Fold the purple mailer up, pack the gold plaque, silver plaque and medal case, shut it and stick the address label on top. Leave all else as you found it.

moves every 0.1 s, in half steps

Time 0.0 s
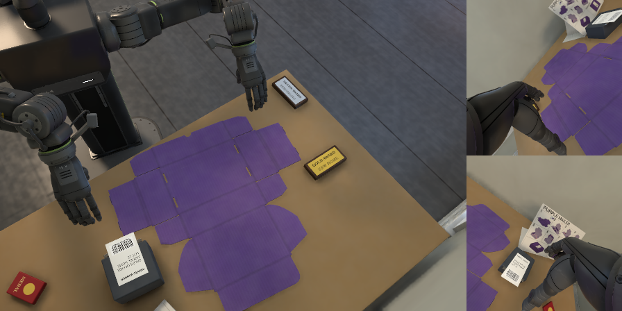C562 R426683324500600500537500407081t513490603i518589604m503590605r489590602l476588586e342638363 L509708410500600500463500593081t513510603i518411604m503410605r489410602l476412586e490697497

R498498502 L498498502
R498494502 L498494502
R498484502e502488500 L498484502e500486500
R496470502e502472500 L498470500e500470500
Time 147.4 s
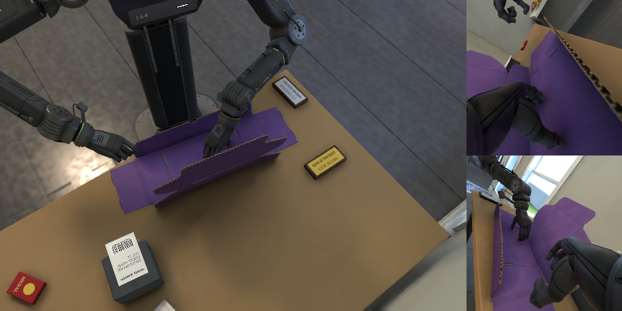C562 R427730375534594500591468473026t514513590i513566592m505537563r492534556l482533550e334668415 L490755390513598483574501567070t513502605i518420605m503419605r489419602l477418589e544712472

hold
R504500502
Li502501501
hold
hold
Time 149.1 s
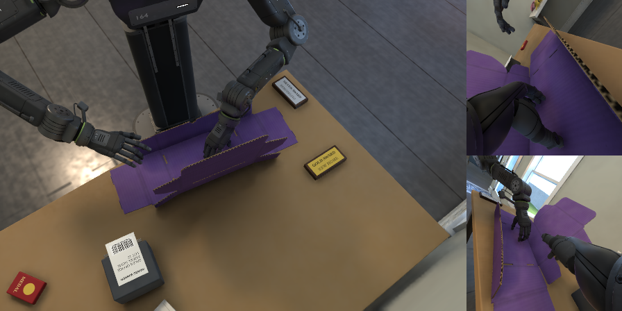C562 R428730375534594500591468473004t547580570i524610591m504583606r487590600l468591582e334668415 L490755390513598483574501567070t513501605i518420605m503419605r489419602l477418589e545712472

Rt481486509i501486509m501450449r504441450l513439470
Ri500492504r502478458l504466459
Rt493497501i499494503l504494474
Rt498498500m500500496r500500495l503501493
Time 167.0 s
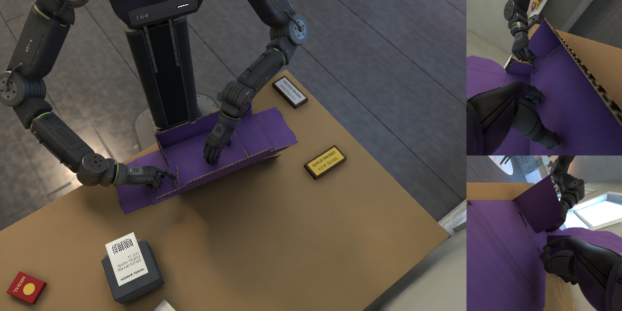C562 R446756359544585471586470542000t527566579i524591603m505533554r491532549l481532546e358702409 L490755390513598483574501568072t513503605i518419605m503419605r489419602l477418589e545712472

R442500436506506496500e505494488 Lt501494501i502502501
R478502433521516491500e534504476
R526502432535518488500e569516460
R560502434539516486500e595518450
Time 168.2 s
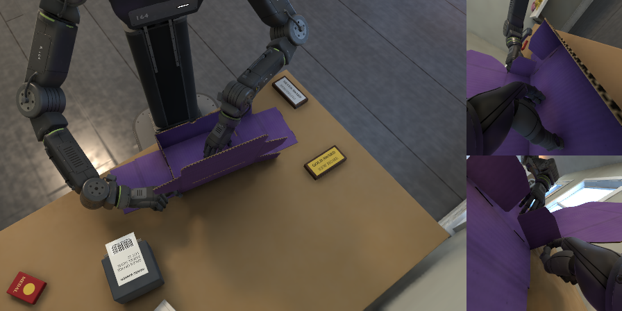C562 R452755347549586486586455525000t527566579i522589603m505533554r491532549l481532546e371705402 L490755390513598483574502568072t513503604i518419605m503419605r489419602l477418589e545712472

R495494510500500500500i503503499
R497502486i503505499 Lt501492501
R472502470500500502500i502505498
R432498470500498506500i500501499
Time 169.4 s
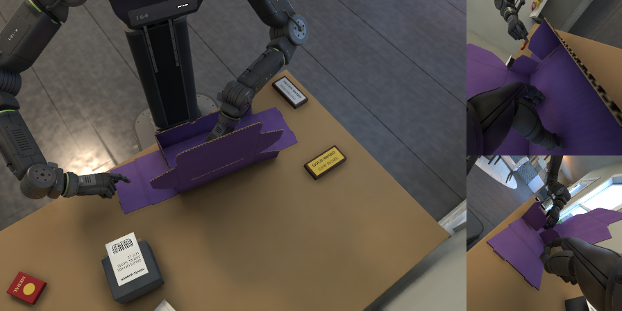C562 R416745352529595491589477538000t527566579i524592602m505533554r491532549l481532546e348687406 L490755390513598483574501568072t512503604i518419605m503419605r489419602l477418589e545712472

R545510551507500514500 Lt502491502
hold
hold
hold
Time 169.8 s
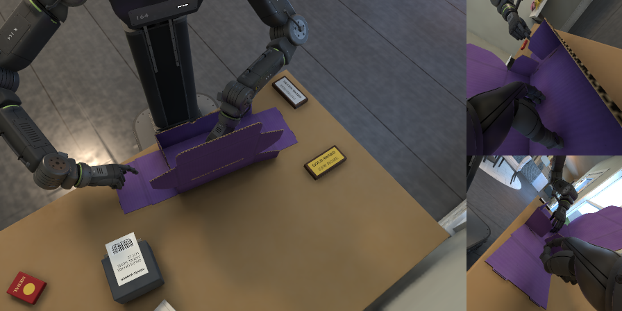C562 R420746359521598494591483538000t527566579i524592602m505533554r491532549l481532546e348687406 L490755390513598484574501568071t512502605i518419605m503419605r489419602l477418589e544712472

R502500500 Li502504501
Lt502491501
Rt500499501
Rt499490511i497499501m500501501
Rt496469524i493498502m500501504r500500501 Lt502492501
Rt492447525i491497502m501501505r500501503l501500501
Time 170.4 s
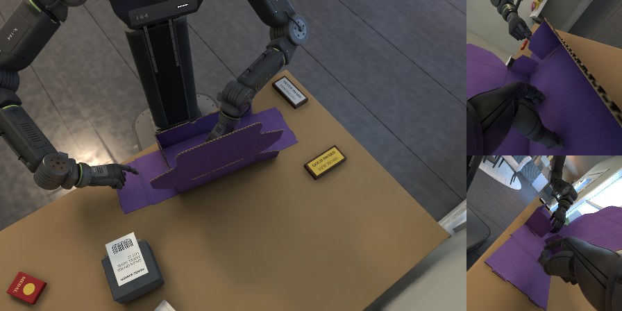C562 R420746359521598494591483539000t526555591i521592603m505534555r491532549l481532546e348687406 L490755390513598483574501568071t512502605i518419605m503419605r489419602l477418589e545712472

Rt489442514i493497501m501502506r500502505l501501503 Li502505501
Rt489453501i495498500m500502505
Rt493473497i498499500r500501503l501500501
Rt496487497i499500500l500500501
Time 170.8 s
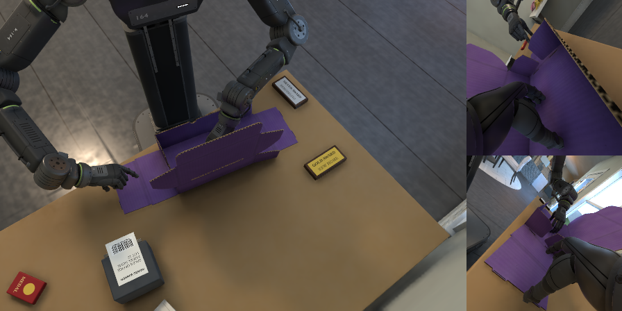C562 R420746359521598494591483539055t514495605i513589604m505536562r492534554l482532549e348687406 L490755390513598483574501568071t512502605i518419605m503419605r489419602l477418589e545712472

Rr500500501
Rr500500501 Lt502493500
Rl500500501
hold
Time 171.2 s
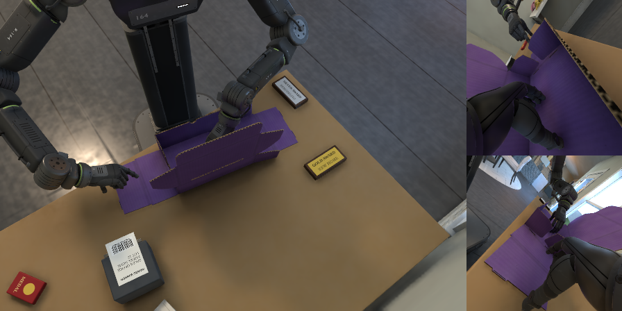C562 R420746359521598494591483539060t513490603i513589604m505536562r492534555l482532550e348687406 L490755390513598483574502568071t512503604i518419605m503419605r489419602l477418589e545712472

hold
hold
Lt502492501
hold
hold
hold
Lt502492502
hold
hold
Lt502491501
hold
hold
hold
hold
Li501505501
hold
hold
hold
Li502506501
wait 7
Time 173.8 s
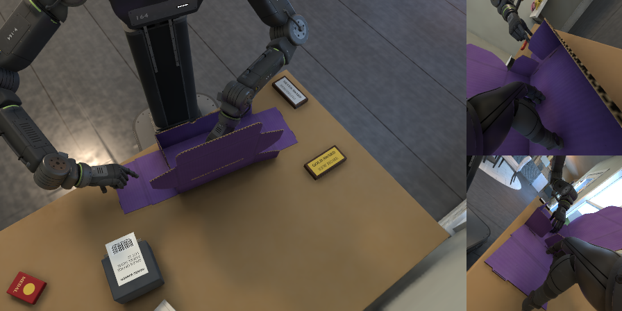C562 R420746359521598494591483539060t513490603i513589604m505536562r492534556l482532550e348687406 L490755390513598483574502568071t512503604i518419605m503419605r489419602l477418589e545712472

R494510496502504502500t500503501i500496501
R487520491504506506500t500509499i500489497
R483528489505508508500t500513495i500484490
R483530489503508508500t500514489i500486487 Lt503492501
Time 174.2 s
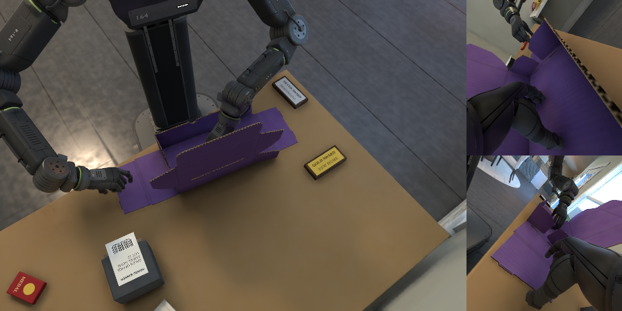C562 R418749358518598496592485535041t513502601i513573598m505536562r492534556l482532550e349688406 L490755390513598483574502568071t512503604i518419605m503419605r489419602l477418589e545712472

R488526493t500511488i500490490
R496524498t500508492i500497496
R500522500t500504496i500497499
R502522500t500503498
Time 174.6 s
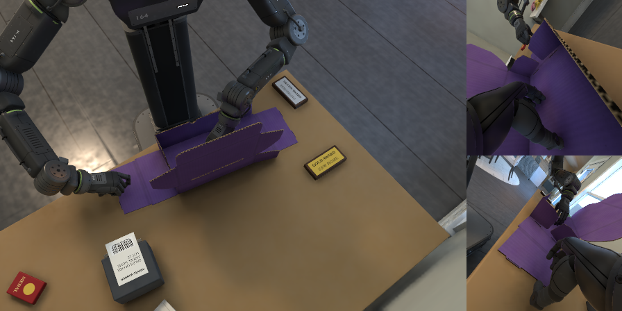C562 R417753357516599496593486533028t513511591i513567591m505536562r492534556l482532550e350689406 L490755390513598483574502568071t512503604i518419605m503419605r489419602l477418589e545712472

R502522500t500503499
R502520500t500505499i500497499m500500499r500500499l501501499
R504518502t500500501i500499500m500501500r500501500l501500500 Lt503491501
R502514500t500499500m500500501r500501500
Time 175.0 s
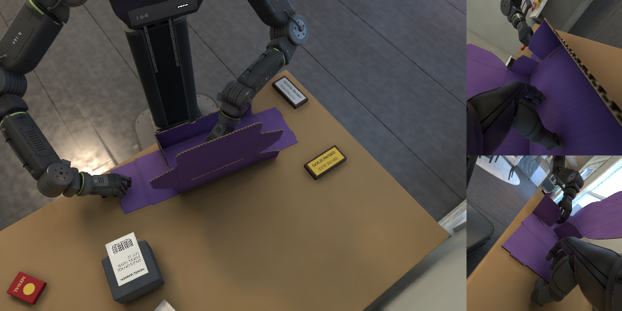C562 R417757357516599496593486533024t513514590i513564591m505537562r492534555l482533550e351691406 L490755390513598483574502568071t512503604i518419605m503419605r489419602l477418589e545712472

R502512500m500500501r500500501
R502510500i500501500
hold
R502504500
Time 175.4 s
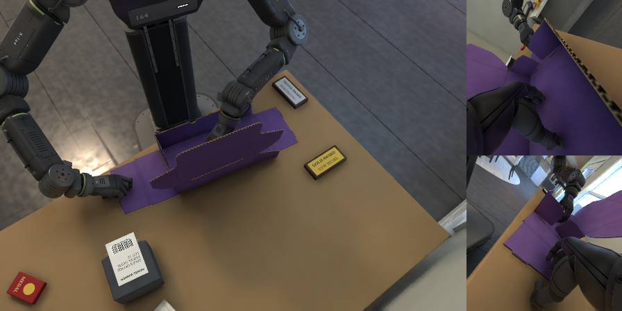C562 R417758357516599496593486533025t513513590i513565591m505536563r492534556l482532550e352692406 L490755390513598483574502568071t513503604i518419605m503419605r489419602l477418589e545712472

Rt502500500
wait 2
R508502504
R514502507t502500501
R519502509
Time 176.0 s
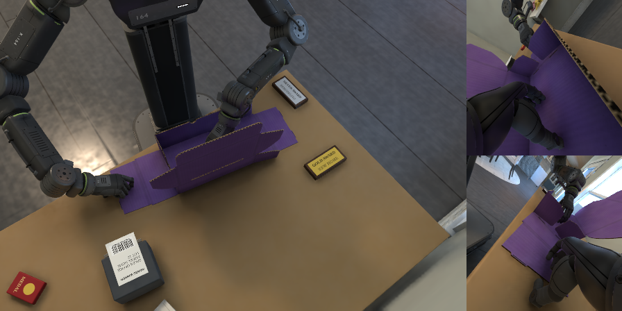C562 R418758358516599496593486533025t515513590i513566591m505536563r492534556l482532550e352692406 L490755390513598483574502568071t512503604i518419605m503419605r489419602l477418589e545712472

R519502509t501500501
R516504507t499500500
hold
Rt498500500
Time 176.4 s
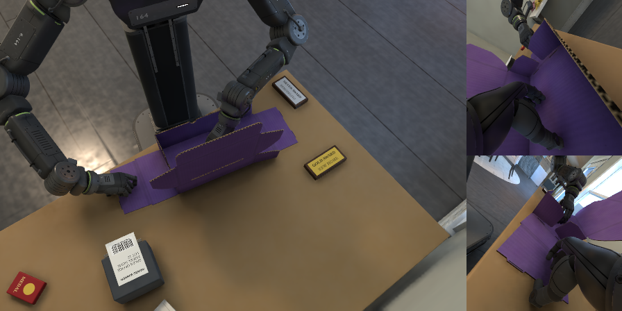C562 R420758359516599495593487533026t514513590i513566591m505536563r492534556l482532550e352693406 L490755390513598483574502568071t512503604i518419605m503419605r489419602l477418589e545712472

hold
hold
R504504500
R506504502
hold
Rt498501500
hold
R506504500
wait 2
Rt499502500
R504504500
Li502507501
hold
R504502500t500502500
R504500500
R506496500 Li502507502
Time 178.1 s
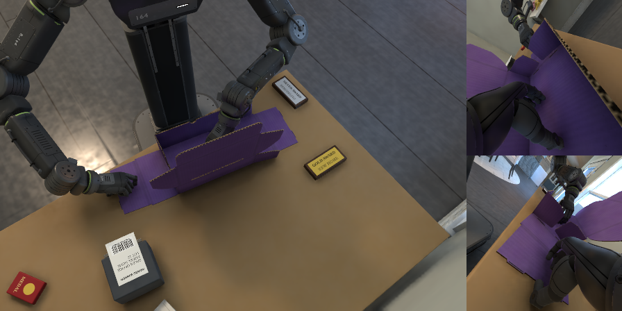C562 R420758359516599496593487533026t513513591i513566591m505536563r492534556l482532550e352693406 L490755390513598483574502568071t512503604i518419605m503419605r489419602l477418589e545712472

R506494500t500503500
R506492500502500498500
R506488502 Li502506501
R508486502502500496500t501504499
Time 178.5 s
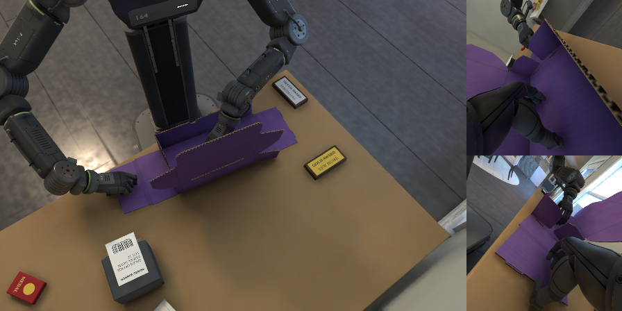C562 R421757359516599496593486533027t513512591i513566591m505536563r492534556l482532550e352692406 L490755390513598483574502568070t513502604i518420606m503419605r489419602l477418589e545712473

R508486502502500494500
R510484503502500494500 Li502505500
R512480505504500494500
R514478505504500494500t501505498
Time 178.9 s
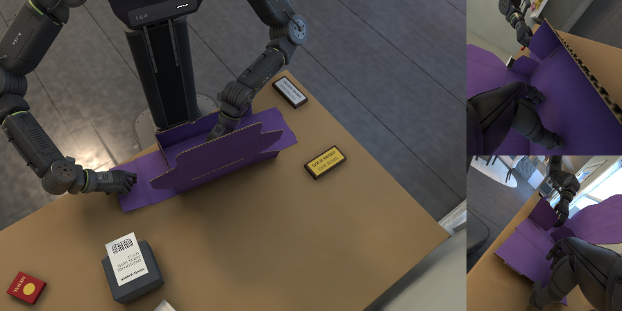C562 R421754359520598498593482533028t514511592i513566591m505536563r492534556l482532550e351692406 L490755390513598483574502568070t513502604i518420605m503419605r489419602l477418589e545712472

R514476505502500494500t501506498
R516474507502500494500 Li502504500
R519468509502500494500t502507497 Li502504501
R525462512504500494500
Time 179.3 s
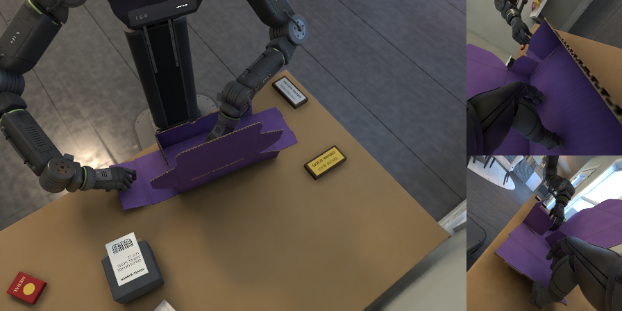C562 R422750360522598499592480533027t514511591i513566591m505536563r492534556l482532550e350691406 L490755390513598483574501568070t513502604i518420605m503419605r489419602l477418589e545712472

R531458514504500494500t502507497 Lt503491501
R533460516504500492500 Li502503501
R529466514t502505498
R523476511502500494500t502503499
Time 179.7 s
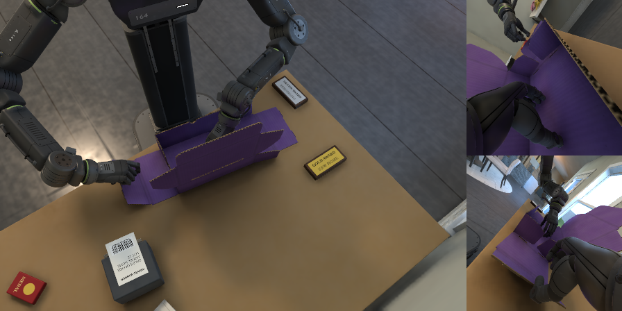C562 R427742362525597500592476532021t515517589i513566591m505536563r492534556l482532550e349689406 L490755390513598483574501568069t513501605i518419605m503419605r489419602l477418589e545712472

Rt501500500 Lt504492501
Rt498496502
Rt497495502
R500498500
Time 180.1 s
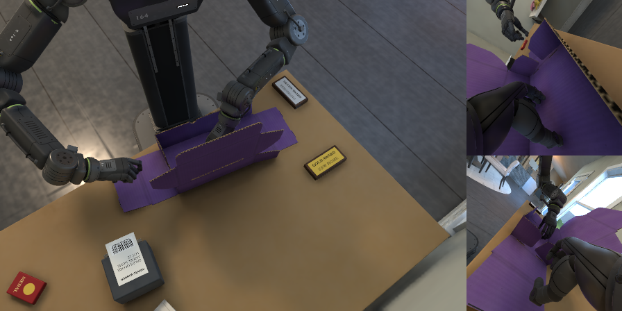C562 R428741363527596501591474532024t514514590i513566591m505536563r492534556l482532550e349689406 L490755390514598484574501568069t513500605i518419605m503419605r489419602l477418589e545712472

hold
R498502498
R486508493500500502500 Lt503493501
R473514486498500506500
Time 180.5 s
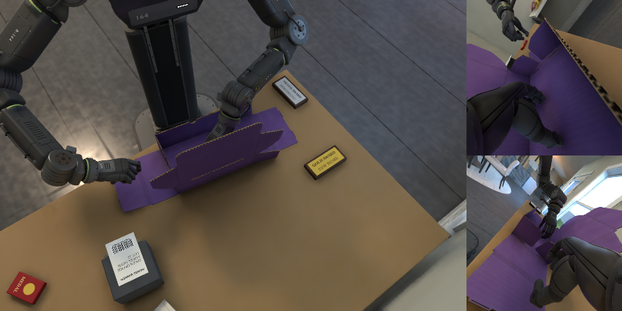C562 R427741362526596501591475532025t513513590i513566591m505536563r492534556l482532550e349689406 L490755390514598484574501568069t513500605i518419605m503419605r489419602l477418589e545712472

R463518482498500508500
R459524479496500508500
R461540480495500510500
R467556484495500514500 Lt503493501
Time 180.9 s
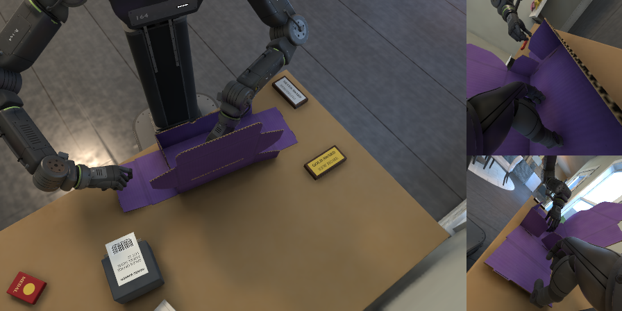C562 R420747358522598499592480533025t513513590i513566591m505536563r492534556l482532550e349689406 L490755390514598484574501568069t513500605i518419605m503419605r489419602l477418589e545712472

R481564491495498512500
R492562496495500510500 Lt503494501
R504550502496500508500 Li502504500
R512534505
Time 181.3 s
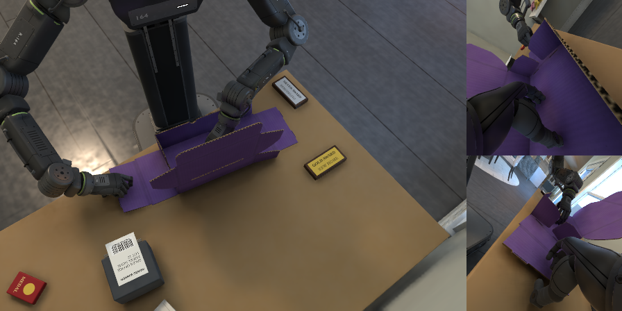C562 R418757358516599496593486533025t513513590i513566591m505536563r492534556l482532550e352692406 L490755390514598484574501568069t513501605i518419605m503419605r489419602l477418589e544712472

R519518509498500504500
R523506511 Lt503494501
R525502512 Li502504501
R525498512 Lt503495501
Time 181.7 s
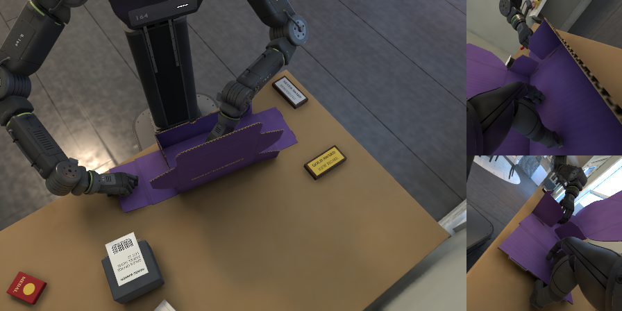C562 R422758359515599496593487533026t513513590i513565591m505536563r492534556l482532550e353694406 L490755390514598484574501568069t513501605i518420605m503419605r489419602l477418589e544712472

R521492509t501501500
R512482505500500498500i500501501
R506474502502500496500t500501500 Lt503496500
R504470502502500494500t499500500
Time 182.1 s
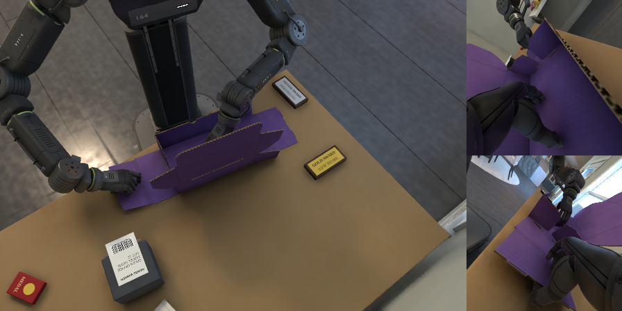C562 R424755360516599496593486533025t514513590i513566592m505536563r492534556l482532550e352693406 L490755390514598484574501568069t513501605i518419605m503419605r489419602l477418589e544712472

R512464505505500490500 Lt503497500
R520456507505500488500e492486498
R527450512507500484500 Li502503502
R533450514507500484500
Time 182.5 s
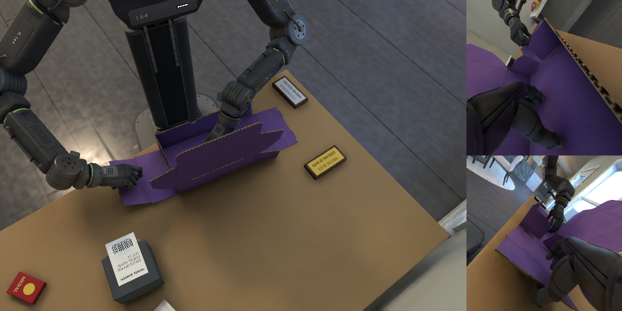C562 R427747362524597499592478533026t513513591i513566592m505536563r492534556l482532550e351691406 L490755390513598483574502568069t513501604i518420606m503419605r489419602l477418589e544712472

R533454514507500488500
R531460514504500492500
R527462512 Lt503497501
R527464512 Li502503500
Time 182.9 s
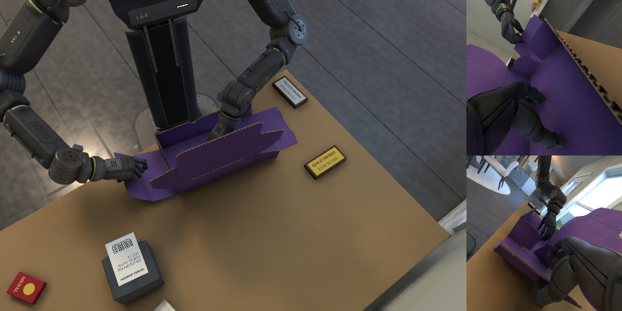C562 R432740364528596501591473532026t513513591i513566592m505536563r492534556l482532550e351690406 L490755390513598483574502568069t513501605i518420606m503419605r489419602l477418589e545712472

R531466514500500498500 Li502502500
R533468516t500501500
R535468516 Li502502500
R537468516
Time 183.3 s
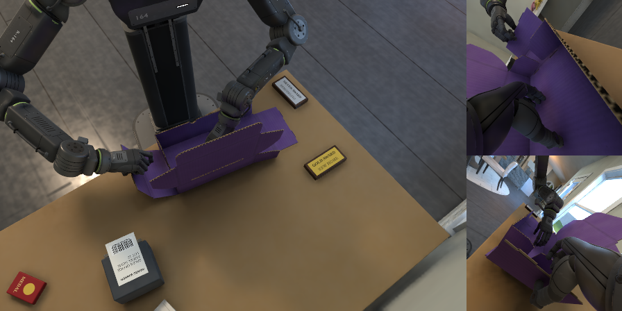C562 R437734366528596501591473532026t513513591i513566592m505536563r492534556l482532550e351689405 L490755390513598483574501568069t513501605i518420606m503419605r489419602l477418589e545712472

R539474516
R539478516 Lt503497500
R541480519t500502500 Li501501500
R541482519 Lt503498500
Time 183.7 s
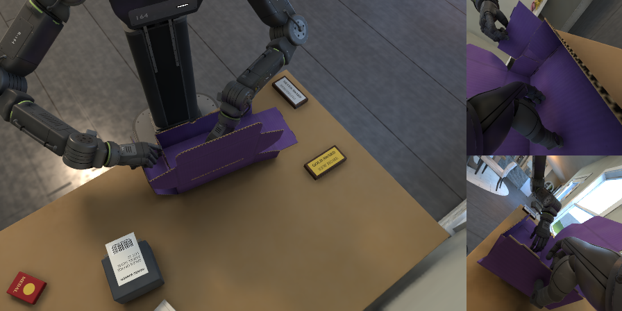C562 R444730369528596501591473532026t513513591i513566592m505536563r492534556l482532550e353690403 L490755390513598483574501568070t513501604i518420605m503419605r489419602l477418589e544712472

R549486521
R551490523
R541496519r500500499 Lt503497501
Rt501503499
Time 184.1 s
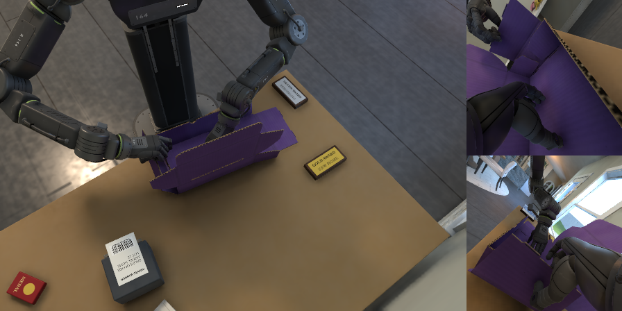C562 R451728373528596501591474532028t512511591i513566592m505536563r491535557l482532550e356691401 L490755390514598483574501568070t512501604i517420605m503419605r489419602l477418589e544712472

R512506505502500498500t501504499r500499498
Rt502505499 Li502501501
hold
Rt503506499
R486508493502502496500r500498498 Li503501500
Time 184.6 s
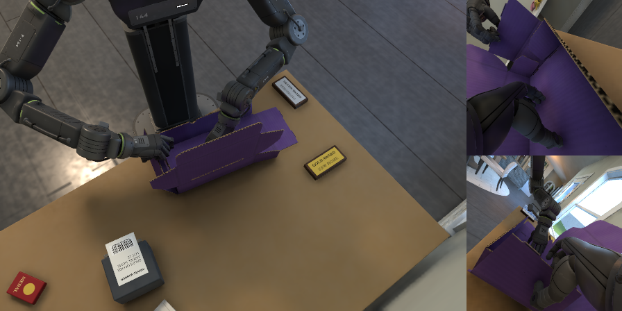C562 R451728373527596501591474533028t512511591i513566592m505537563r491535557l482532550e357691400 L490755390514598483574501568069t512501605i517420606m503419605r489419602l477418589e544712472

R457508479504502492500e473488514
R430504468501500490500t503506498r500498498
R414498463493498486500t503506498r501498498 Lt504498500
R408496460487498483500r500499499
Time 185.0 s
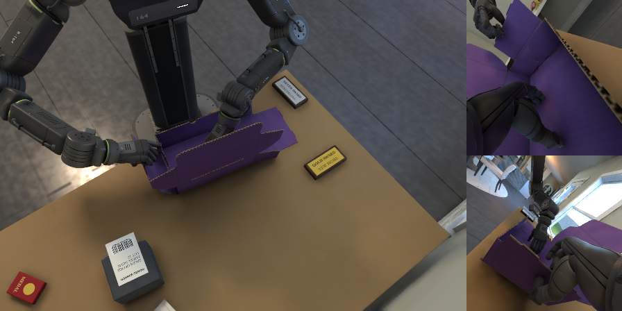C562 R442728368532595501589470533022t515516589i513566592m505537563r492533555l482532550e351688404 L490755390514598484574501568069t513501605i518419605m503419605r489419602l477418589e544712472

R406496460483500483500t501501500r500500501 Li502501501
R408502460485502487500r500501501 Lt503498501
R408506458487506491500t498497501
R410514458492508494500t497496502
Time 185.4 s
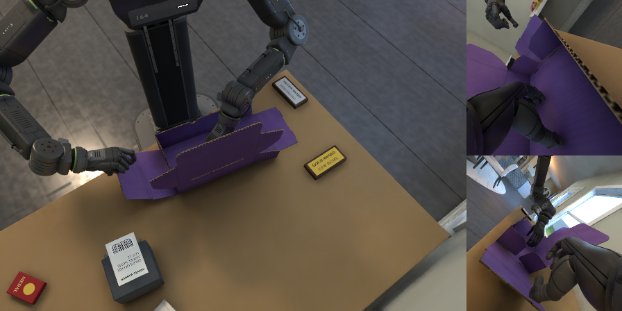C562 R428728362540591493587465536021t516517589i513566592m505537563r492533555l482532550e343684410 L490755390513598483574501568069t513501605i518419606m503419605r489419602l477418589e545712472

R412524458494508494500e481486517
R416536465496508494500
R420548473499506492500 Lt503499500
R435544484500504492500
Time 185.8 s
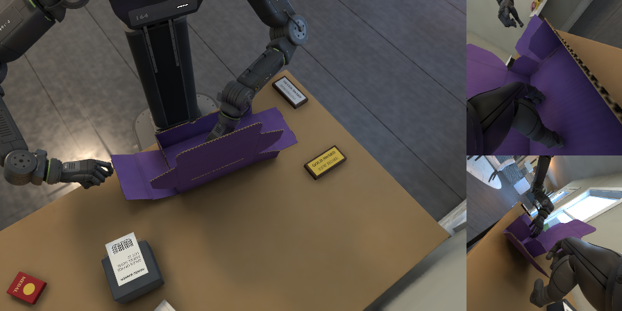C562 R411733354544589488586461533025t513514591i513566592m505537563r492534555l482532550e341683412 L490755390514598483574501568069t513501605i518420606m503419605r489419602l477418589e545712472

R462530492
Lt503500500i501500500
R498504500500500500500
hold
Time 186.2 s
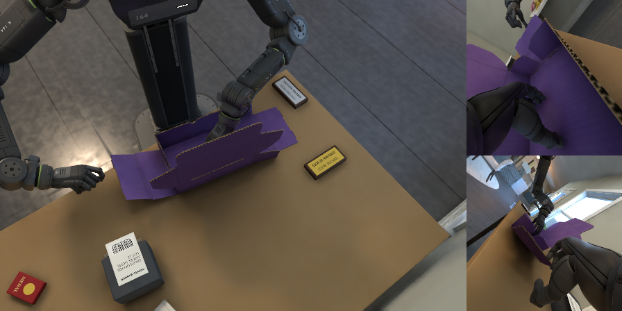C562 R406737353547588488586459532025t513514591i513566592m505537563r492534555l482532550e341685413 L490755390513598483574501568069t513501605i518420605m503419605r489419602l477418589e545712472

Lt503500500
hold
Rt500498502i500502504m500500503r500500501
Rt501493509i500510511m500501517r500498510l500499503
Rt501484513i502518512m498524537r498510534l500501521
Rt500481509i503519507m498546537r497537545l497521538 Li502499500
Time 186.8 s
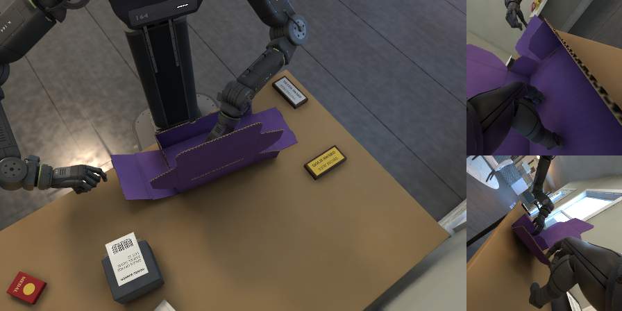C562 R406737353547588488586459532041t514506600i513578603m504540583r492532570l483530557e341685413 L490755390513598483574501567070t513501604i517420605m503419605r489419602l477418589e545712472

Rt500484503i504511502m499544522r497551534l493550533
Rt499492500i503504500m501530506r500542512l494553513
Rt499496499m500514500r501524499l497533497
Rr500511498l500512494
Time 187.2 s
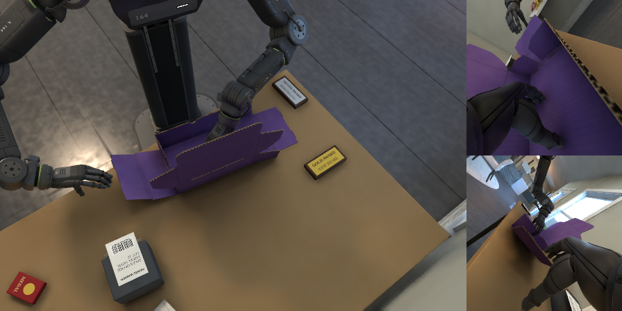C562 R406737353547588488586459532081t513490603i518589604m503587606r490584603l476584588e341685413 L490755390513598483574501567070t513501604i517420605m503419605r489419602l477418589e545712472

Rt499503501i500497501m500498499r500500499l500497501
R504502500t500509501i500492501m500490500r500491500l500494503
R506506502502498498500t500514501i500488501m500488500r500488500l500492504 Lt503499501
R508510504t500513500i500488500m500488500r500489500l501490503
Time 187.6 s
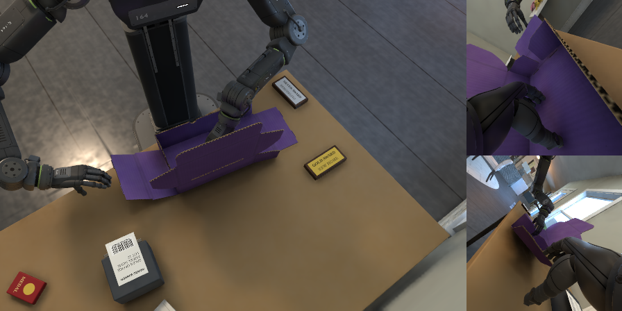C562 R406737354547588488585459532069t513499605i518580606m503579605r490579602l476580590e341685413 L490755390513598483574501567069t513501605i517420605m503419605r489419602l477418589e545712472

R508512504504498496500t500511500i500490500m500488500r500489500l501489502
R508512504t500512500i500489500m500488500r500488500
R508510504504498496500t500506500i500489500m500493500r500490500l500495500 Lt503500500
R508510504t500505500i500496500m500495500r500495500l500496500
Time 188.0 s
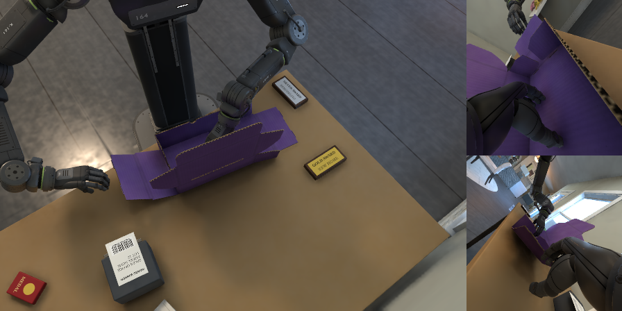C562 R407739354549587490584456532041t513512605i518566606m503566605r490565602l477568592e342687413 L490755390514598484574501568069t513501605i517420605m503419605r489419602l477418589e544712472

R508510504502496498500t500503500i500496500m500497500r500498500l500496500 Lt503501500i503499500
R510512505502496498500t500504500r500499500 Li503498500
R508510504502498496500t500505499i500495499m500498499
R508510504504498496500t500501500i500499500m500499500 Lt503501499
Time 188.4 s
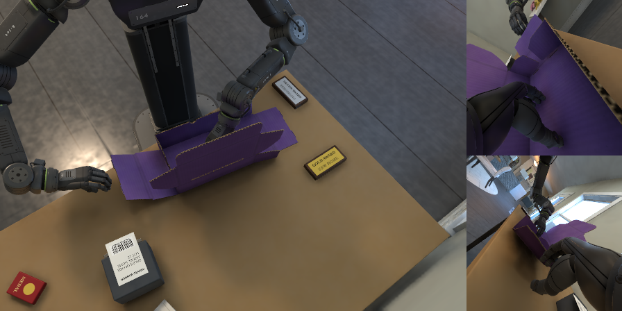C562 R409741355550586493583454533033t513516604i518562605m503563605r490563602l477565592e344689413 L490755390514598483574501568069t513501605i518420605m503419605r489419602l477418589e544712472

R508510504
R508512504504498498500t500499500 Lt503502499
R510510505502498498500 Lt503502500
R521506509502498496500
